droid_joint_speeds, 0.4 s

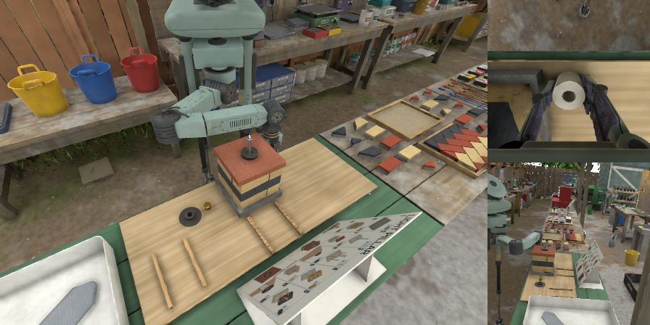R joints 37 95 -83 137 -82 91 -104, 504 173 37, 0 0 -100, -42 91 0, 45. Torso joints 617. Base. Camera 1176 -17 715, -70 9 -70, 12 99 1

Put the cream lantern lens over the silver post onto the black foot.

[-0.03, 0.11, 0.23, -0.06, 0.24, 0.09, 0.00, 0.66, 0.000, 0.000, 0.000, 0.000]
